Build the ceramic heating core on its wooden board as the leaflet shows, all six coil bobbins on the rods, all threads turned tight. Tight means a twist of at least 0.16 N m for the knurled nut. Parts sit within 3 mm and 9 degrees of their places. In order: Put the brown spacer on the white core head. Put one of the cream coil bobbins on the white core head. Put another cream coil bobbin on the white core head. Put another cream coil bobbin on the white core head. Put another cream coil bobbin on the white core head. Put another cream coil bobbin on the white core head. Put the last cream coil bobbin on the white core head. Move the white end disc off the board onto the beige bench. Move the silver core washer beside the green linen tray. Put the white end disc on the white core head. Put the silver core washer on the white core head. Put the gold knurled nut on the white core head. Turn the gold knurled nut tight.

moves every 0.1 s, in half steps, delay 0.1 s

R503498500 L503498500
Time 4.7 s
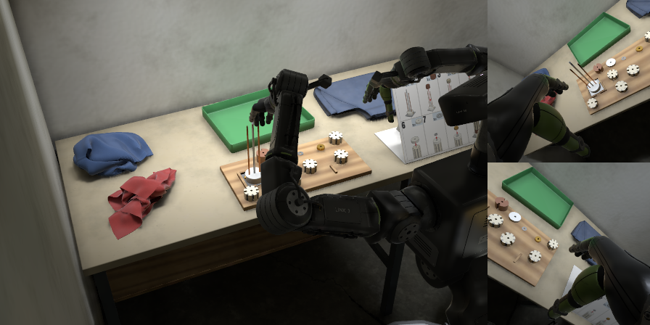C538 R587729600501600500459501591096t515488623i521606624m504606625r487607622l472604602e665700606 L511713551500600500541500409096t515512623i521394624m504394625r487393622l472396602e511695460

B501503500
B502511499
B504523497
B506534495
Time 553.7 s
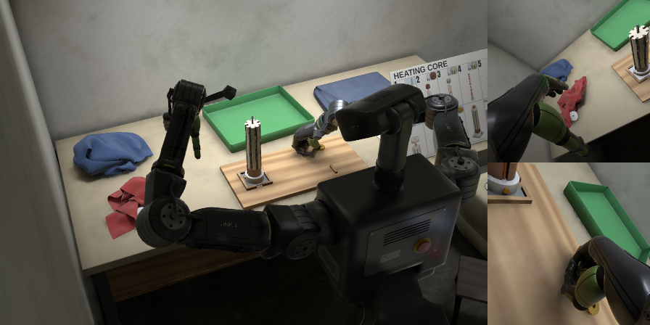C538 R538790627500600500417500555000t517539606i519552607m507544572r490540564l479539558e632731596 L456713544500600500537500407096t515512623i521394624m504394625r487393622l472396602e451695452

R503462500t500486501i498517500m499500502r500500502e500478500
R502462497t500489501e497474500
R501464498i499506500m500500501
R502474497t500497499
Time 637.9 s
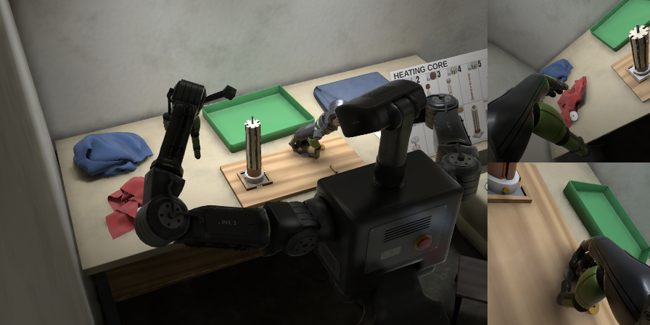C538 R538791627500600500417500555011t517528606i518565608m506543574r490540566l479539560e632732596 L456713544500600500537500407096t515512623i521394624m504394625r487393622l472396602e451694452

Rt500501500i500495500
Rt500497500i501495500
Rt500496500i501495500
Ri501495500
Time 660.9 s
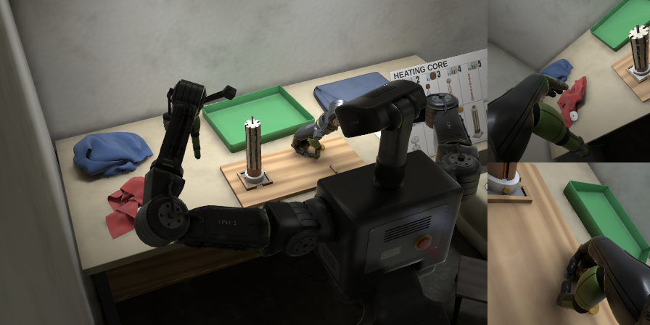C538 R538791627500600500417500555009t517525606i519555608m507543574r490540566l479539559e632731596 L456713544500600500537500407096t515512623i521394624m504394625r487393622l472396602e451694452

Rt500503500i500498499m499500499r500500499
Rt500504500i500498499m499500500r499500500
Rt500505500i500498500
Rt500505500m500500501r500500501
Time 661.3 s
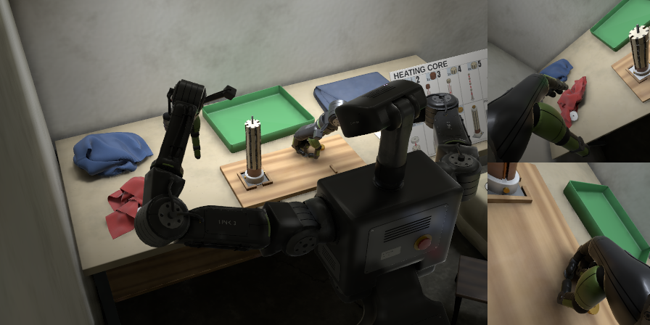C538 R538791627500600500417500555005t517528606i519552607m506543573r490540566l479539559e632731596 L456713544500600500537500407096t515512623i521394624m504394625r487393622l472396602e451694452

Rt500505500
Rt500505500
Rt500505500
Rt500505500
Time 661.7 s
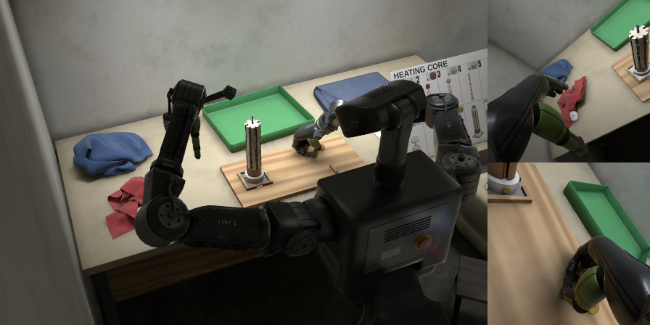C538 R538791627500600500417500555000t517534606i519551608m506543574r490540566l479539559e632731596 L456713544500600500537500407096t515512623i521394624m504394625r487393622l472396602e451694452

Rt500505500
Rt500505500
Rt500505500
Rt500500499i500499499
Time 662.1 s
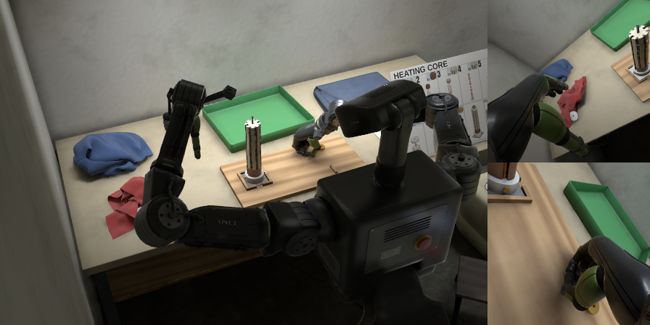C538 R538791627500600500417500555000t517540607i519552608m506543574r490540566l479539559e632731596 L456713544500600500537500407096t515512623i521394624m504394625r487393622l472396602e451694452

Rt501502498i501497498m500500498r500500498l500500499
R503492500t501500498i501498498
R503478500t500495501i499507500m500500499r500500499
R503466500t500488501i498516500m500500501r500500501l500500501
R502462497t499486501i498517500m500500502
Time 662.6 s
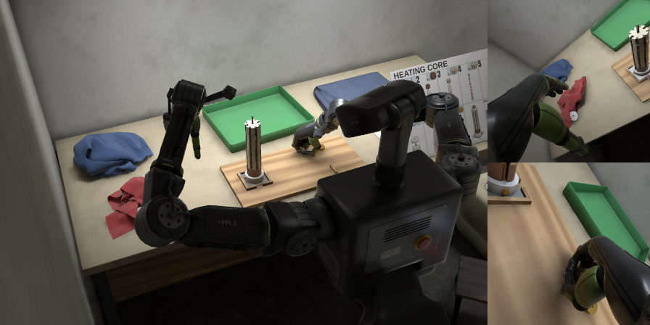C538 R538788627500600500417500555000t517537606i519554607m506543573r490540565l478539558e632729596 L456713544500600500537500407096t515512623i521394624m504394625r487393622l472396602e451694452

R502464497i498512500
R501466498t500493501
R503474500t500497499
R503486500t500499499i500501500
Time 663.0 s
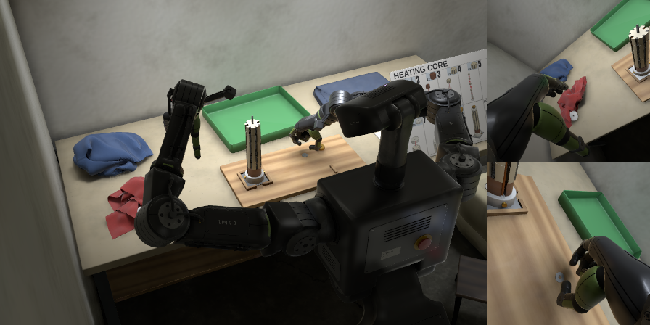C538 R538782627500600500417500555016t517525607i517569608m506543574r490540566l478539559e632727596 L456713543500600500537500407096t515512623i521394624m504394625r487393622l472396602e451694452

Rt500500499
hold
hold
R501516498
R503532500
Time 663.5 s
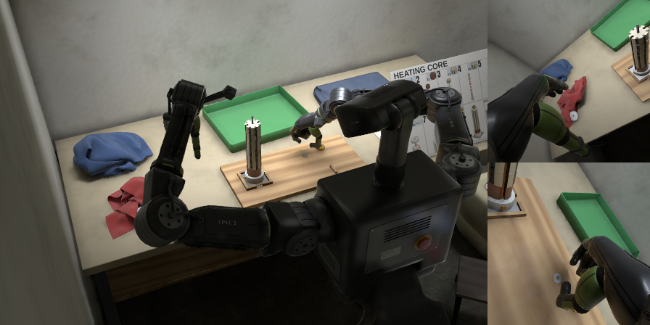C538 R538780627500600500417500555018t517524606i517570608m506543574r490540566l478539559e633726596 L456713544500600500537500407096t515512623i521394624m504394625r487393622l472396602e451694452

R503540500
R502538501
R502530501
R503518500
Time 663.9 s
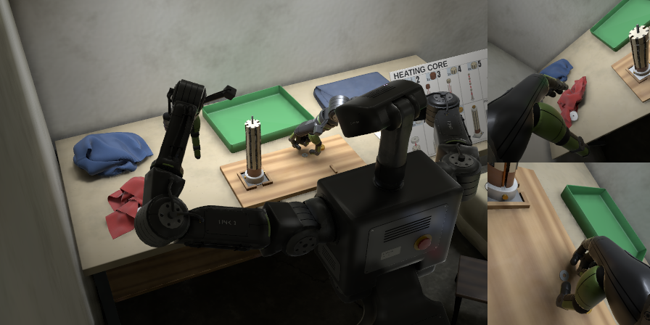C538 R538789627500600500417500555018t517524606i517570608m506543574r490540566l478539559e632731596 L456713544500600500537500407096t515512623i521394624m504394625r487393622l472396602e451694452

hold
hold
R503498500
hold
Rt500505500i500495500
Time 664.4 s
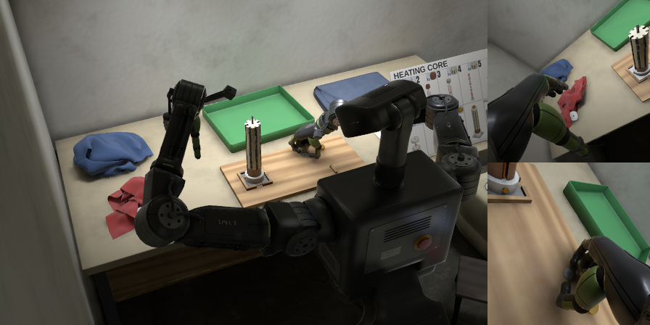C538 R538791627500600500417500555018t517524606i517570608m506543574r490540566l478539559e632732596 L456713544500600500537500407096t515512623i521394624m504394625r487393622l472396602e451694452

R501498498
Ri501495500
Ri501495500
Ri501495500
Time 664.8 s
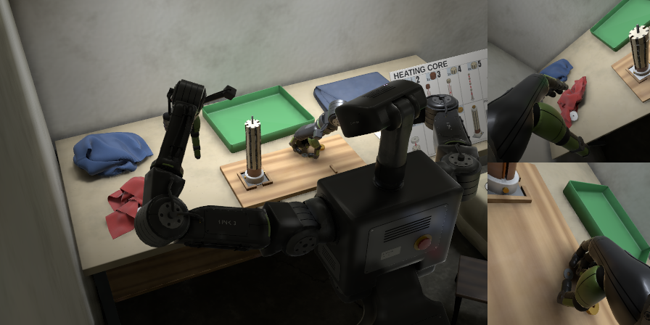C538 R538791627500600500417500555010t517529606i518565608m506543574r490540566l478539559e632732596 L456713544500600500537500407096t515512623i521394624m504394625r487393622l472396602e451694452

Rt500501500i500495500
Rt500503500i500495500
Rt500504500i500495500
Rt501504500i501495500
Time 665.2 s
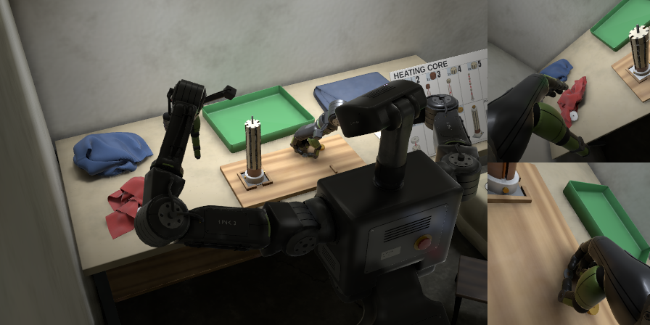C538 R538791627500600500417500555006t517531606i518559608m506543574r490540566l478539559e632732596 L456713544500600500537500407096t515512623i521394624m504394625r487393622l472396602e451694452

Rt501504500i501495500
Ri501495500
Rt500503500i500495500
Rt500503500
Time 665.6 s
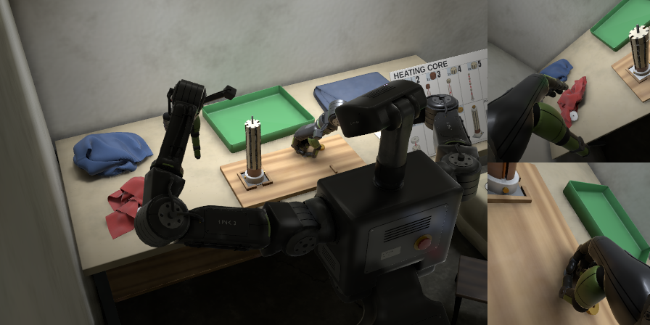C538 R538791627500600500417500555000t518535607i519553608m506543574r490540566l478539559e632732596 L456713544500600500537500407096t515512623i521394624m504394625r487393622l472396602e451694452

Rt500503500
Rt500504500
Rt500504500
Rt500505500
Rt500501499i500498499
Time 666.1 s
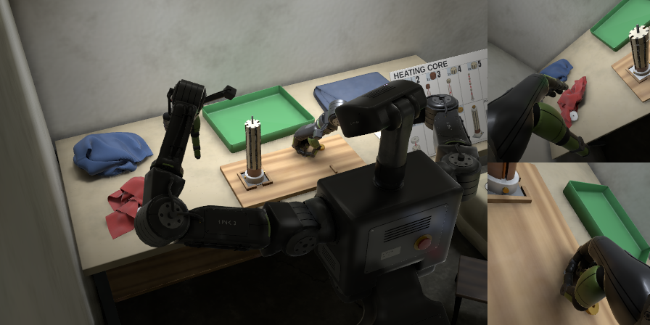C538 R538791627500600500417500555000t518540607i519552608m506543574r490540566l478539559e632732596 L456713544500600500537500407096t515512623i521394624m504394625r487393622l472396602e451694452

Rt500502498i501497498m500500498r500501498l501500498
R503496500r500500498
R503486500t500498499i500502499e503486500
R503472500t499491500i498512500m500500501r500500501l500500501
R501464498t499486501i498516500l500500502
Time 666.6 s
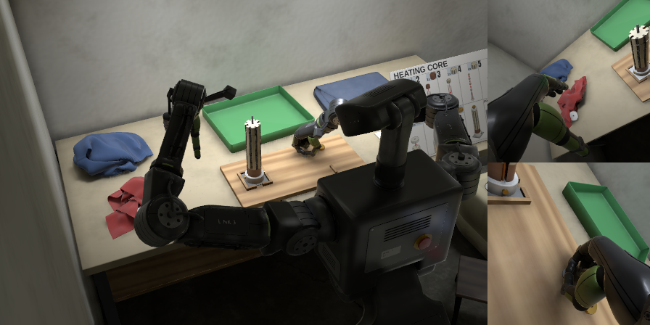C538 R538789627500600500417500555000t517539606i519552608m506543572r490540564l479539558e632731596 L456713544500600500537500407096t515512623i521394624m504394625r487393622l472396602e451694452

R502464497t500489500i498516500r500500502
R503462500t500491501
R503468500t500496500
R501480498
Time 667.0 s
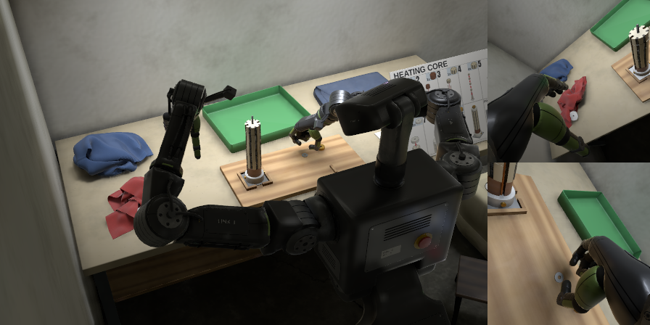C538 R538781627500600500417500555017t517524607i517570608m506543574r490540566l479539560e632727596 L456713543500600500537500407096t515512623i521394624m504394625r487393622l472396602e450694451

hold
hold
hold
R504516498
R503532500
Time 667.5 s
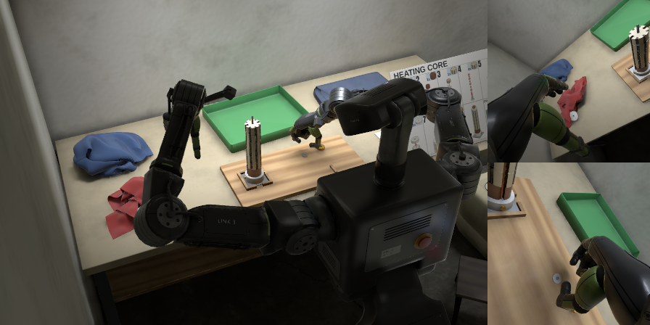C538 R538781627500600500417500555018t517524607i517570608m506543574r490540566l479539560e632727596 L456713544500600500537500407096t515512623i521394624m504394625r487393622l472396602e450694452

R503540500
R503538500
R503530500
R501518498
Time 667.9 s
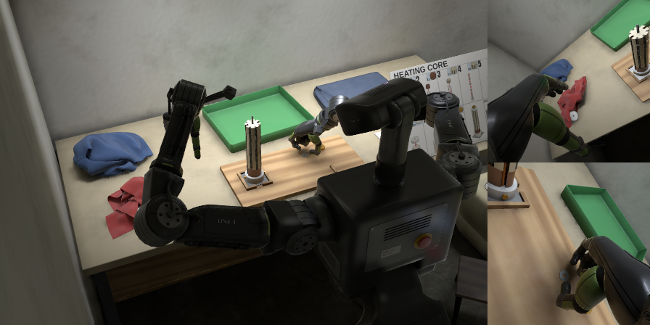C538 R538789627500600500417500555018t517524607i517570608m506543574r490540566l479539560e632731596 L456713544500600500537500407096t515512623i521394624m504394625r487393622l472396602e450694452

R501506498
R503500500
hold
hold
Rt500505500i500495500
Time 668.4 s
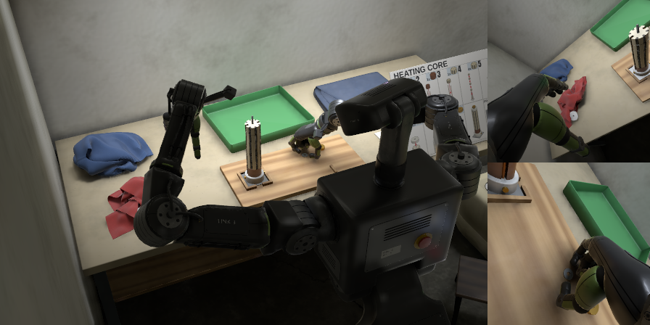C538 R538791627500600500417500555018t517524607i517570608m506543574r490540566l479539560e632732596 L456713543500600500537500407096t515512623i521394624m504394625r487393622l472396602e450694451

hold
Rt501505500
Ri501495500
Ri501495500
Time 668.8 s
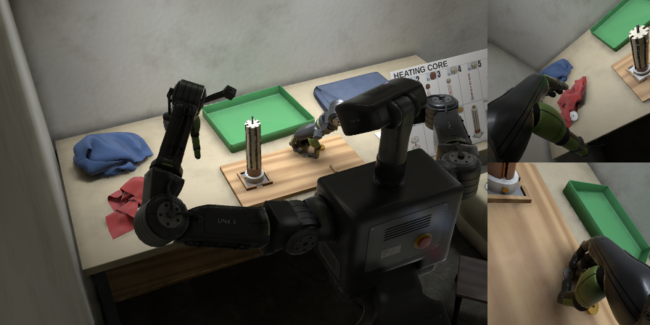C538 R538791627500600500417500555010t517529607i518565608m506543574r490540566l479539560e632732596 L456713543500600500537500407096t515512623i521394624m504394625r487393622l472396602e450694452

Rt500501500i501495500
Rt500502500i500495500
Rt500503500i500495500
Rt500504500i500495500
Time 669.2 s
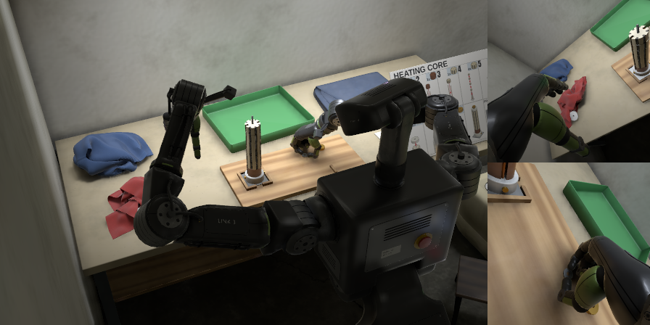C538 R538791627500600500417500555005t518531607i518559608m506543574r490540566l479539560e632732596 L456713544500600500537500407096t515512623i521394624m504394625r487393622l472396602e450694452

Rt500504500i501495500
Rt500504500i501495500
Ri501495500
Rt500503500
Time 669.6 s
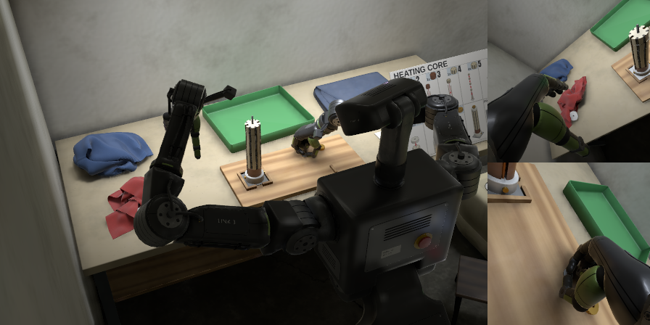C538 R538791627500600500417500555000t518536607i519553608m506543574r490540566l479539560e632732596 L456713543500600500537500407096t515512623i521394624m504394625r487393622l472396602e450694451

Rt500503500
Rt500504500
Rt500505499
Rt500503499
Rt500503498i500497498r500500499l500500499
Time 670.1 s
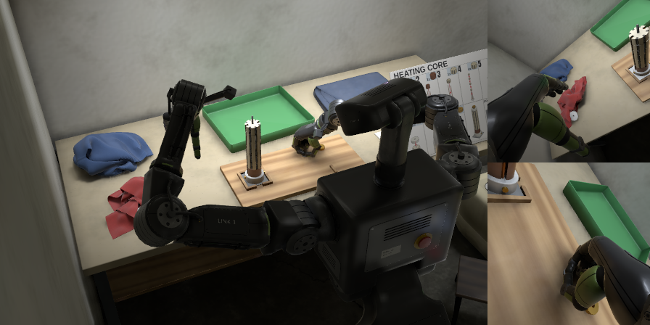C538 R538791627500600500417500555000t517540607i519552608m506543574r490540566l479539559e632732596 L456713544500600500537500407096t515512623i521394624m504394625r487393622l472396602e450694452

Rt501504497i501495497m500500497r500500497l500500497
R501496498i501496497m500500498r500500498l501500498
R501486498t500499499i500502499m500500498
R503472500t500491500i498512500m500500501r500500501l500500501e504480501
R504464498t499485501i497517501m500500503r500500502l500500502
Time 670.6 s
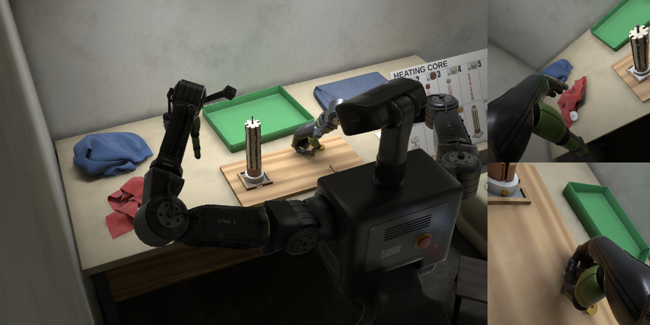C538 R538790627500600500417500555000t518539606i520552607m506543572r490540564l479539557e632732596 L456713544500600500537500407096t515512623i521394624m504394625r487393622l472396602e450694452

R504462498t499488500i497516501m500500502
R503462500t499491501m500500502
R503468500t500496500
R501480498
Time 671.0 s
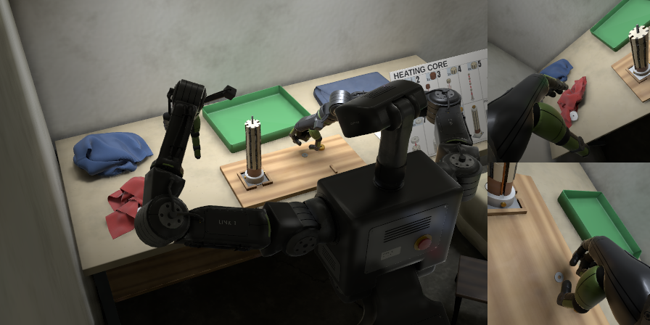C538 R538781627500600500417500555017t517525607i517570608m506543574r490540566l479539559e632727596 L456713544500600500537500407096t515512623i521394624m504394625r487393622l472396602e451694452

R501492498
hold
hold
R503514500
R503532500
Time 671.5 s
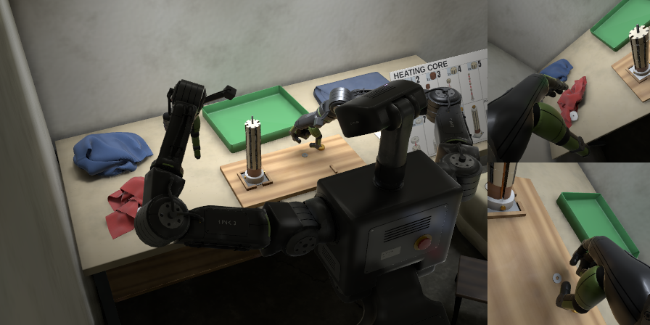C538 R538781627500600500417500555018t517524607i517570608m506543575r490540566l479539559e632726596 L456713544500600500537500407096t515512623i521394624m504394625r487393622l472396602e451694452

R502540497
R502538497
R503528500
R503518500
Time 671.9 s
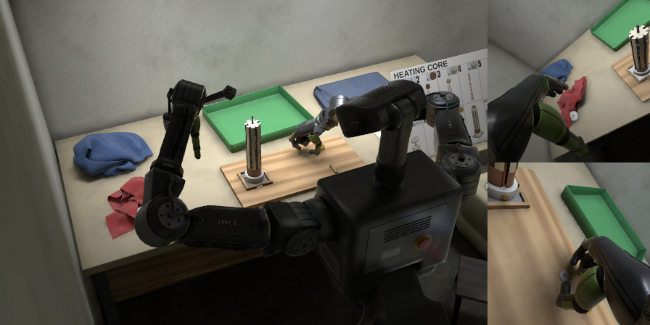C538 R538788627500600500417500555018t517524607i517570608m506543575r490540566l479539559e632731596 L456713544500600500537500407096t515512623i521394624m504394625r487393622l472396602e451694452

hold
hold
hold
Rt501505500i501495500
hold
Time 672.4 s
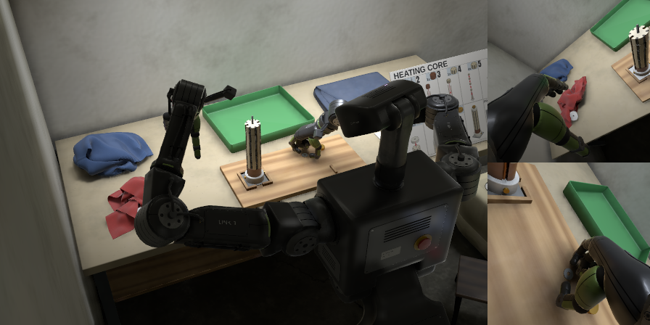C538 R538791627500600500417500555018t517524607i517570608m506543575r490540566l479539559e632732596 L456713543500600500537500407096t515512623i521394624m504394625r487393622l472396602e451694452

Rt500505500i501495500
Ri501494500
Ri500495500
Rt499497500i500495500
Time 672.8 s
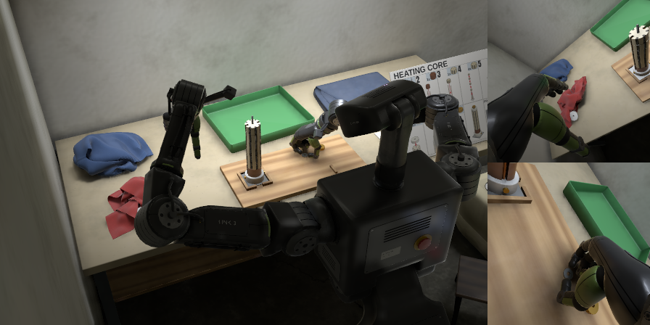C538 R538791627500600500417500555010t518529607i518564608m506543575r490540566l479539559e632732596 L456713544500600500537500407096t515512623i521394624m504394625r487393622l472396602e451694452

Rt500496500i501494500
Ri501494500
Ri501494500
Ri500494500
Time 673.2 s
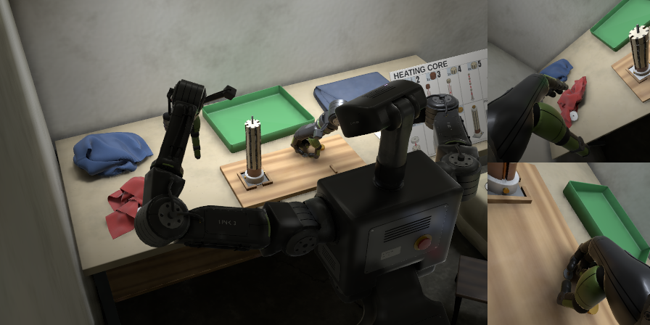C538 R538791627500600500417500555009t517526607i519556608m506543575r490540566l479539559e632732596 L456713544500600500537500407096t515512623i521394624m504394625r487393622l472396602e451694452

Rt500502499i500498498m500500499
Rt500506498i500497497m500500497r500500498l500500498
Rt500505500i500499500m500501500r499500500l500500501
Rt500504501i500499501l500500501
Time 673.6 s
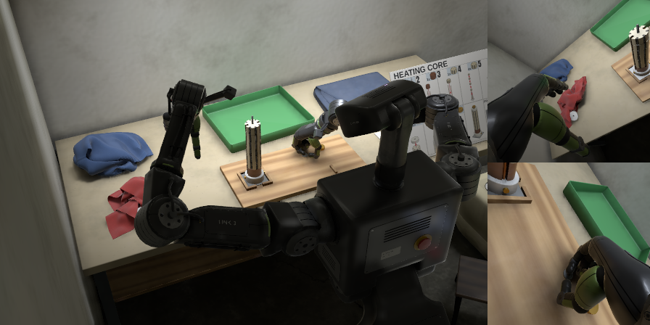C538 R538791627500600500417500555003t517530605i519552606m507543573r490540565l479539558e632732596 L456713544500600500537500407096t515512623i521394624m504394625r487393622l472396602e451694452

Rt500504501r500500501l500500501
Rt500505500
Rt500505500
Rt500505500
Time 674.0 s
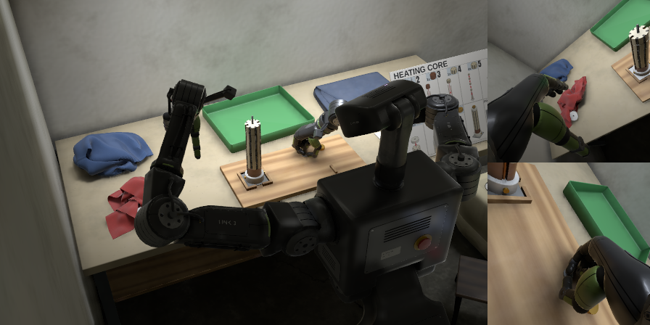C538 R538791627500600500417500555000t517534607i519552608m507544574r490540566l479539560e632732596 L456713544500600500537500407096t515512623i521394624m504394625r487393622l472396602e451694452

Rt500505500
Rt500505500
Rt500505500
Rt500501499i500498499
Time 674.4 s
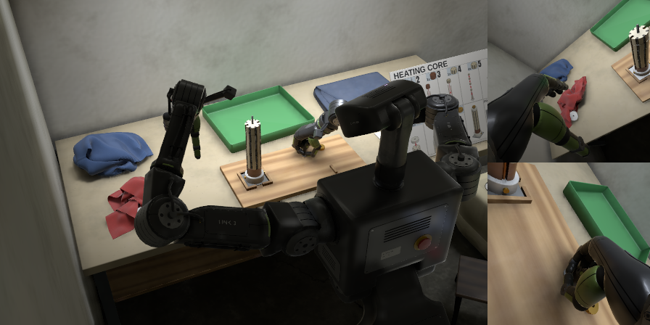C538 R538791627500600500417500555000t517539607i519552608m507544574r490540566l479539559e632732596 L456713544500600500537500407096t515512623i521394624m504394625r487393622l472396602e451694452

Rt501502498i501496498m500500498r500501498l500500498
R503492500t500500498i500498498r500500498
R503480500t500494500i499507500m500500499r500500499l500500499
R503468500t500487500i498516500m500500501r500500501l501500501e499476502
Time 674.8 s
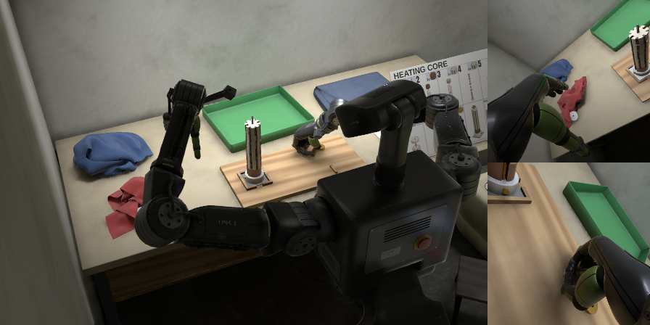C538 R538789627500600500417500555000t517539606i519552607m507544573r490540564l478539558e632731596 L456713544500600500537500407096t515512623i521394624m504394625r487393622l472396602e451694452

R501462498t499485500i498517500r500500502e499472502
R501460498t500490500i499513500e502480501
R501464498t500495500i499506500l500500501
R503474500t500498500
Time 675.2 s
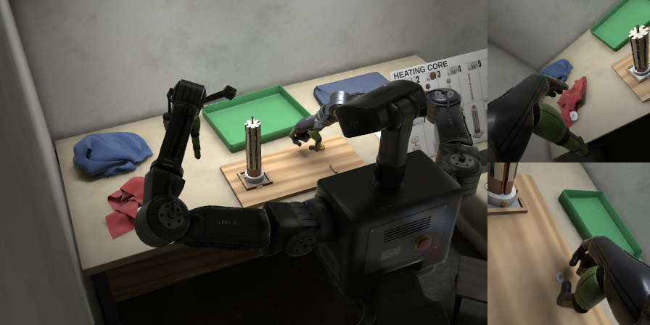C538 R538782627500600500417500555017t517525606i517570608m507544574r490540566l479539559e632726596 L456713543500600500537500407096t515512623i521394624m504394625r487393622l472396602e451694452

hold
hold
hold
R501514498
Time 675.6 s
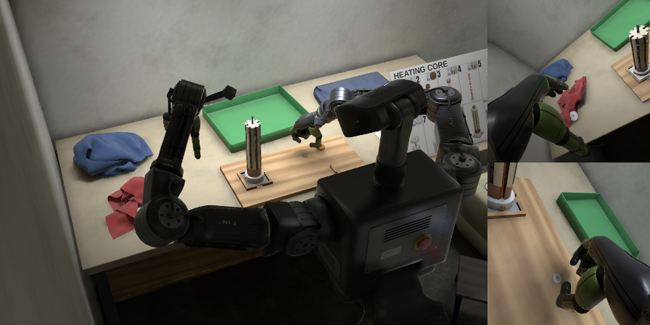C538 R538780627500600500417500555018t517524606i517570608m507544574r490540566l479539560e632726596 L456713544500600500537500407096t515512623i521394624m504394625r487393622l472396602e451694452

R501532498
R503540500
R503538500
R501530498
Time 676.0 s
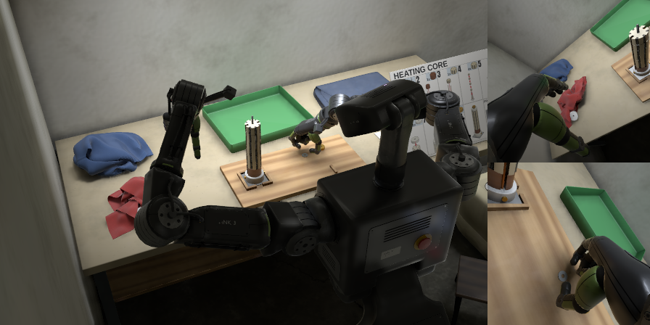C538 R538788627500600500417500555019t517524606i517570608m507544574r490540566l479539560e632730596 L456713544500600500537500407096t515512623i521394624m504394625r487393622l472396602e451694452

R503520500
R503508500
hold
hold
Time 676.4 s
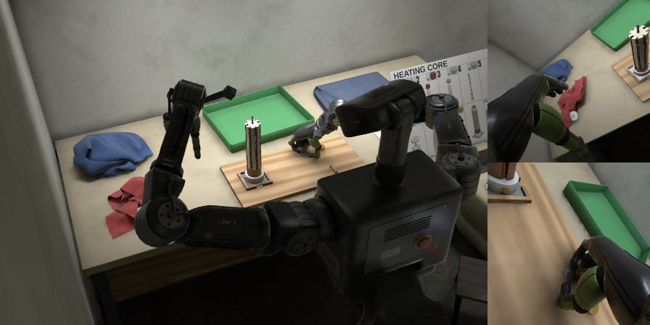C538 R538791627500600500417500555019t517524606i517570608m507544574r490540566l479539560e632732596 L456713543500600500537500407096t515512623i521394624m504394625r487393622l472396602e451694452

hold
Rt501505500i501495500
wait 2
Rt500502500i500495500
Ri500495500
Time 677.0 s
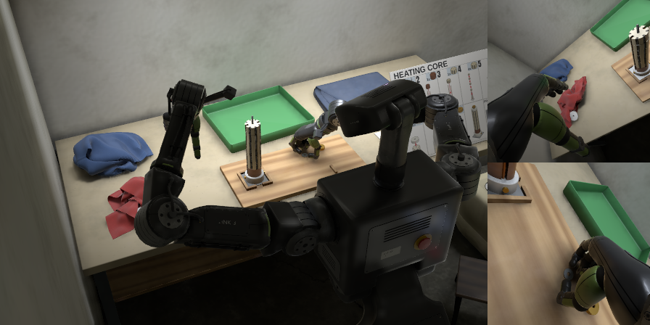C538 R538791627500600500417500555012t518528606i518566608m507544574r490540566l479539560e632732596 L456713544500600500537500407096t515512623i521394624m504394625r487393622l472396602e451694452

Rt499497500i500495500
Ri501495500
Rt500496500i501495500
Rt500498500i501495500
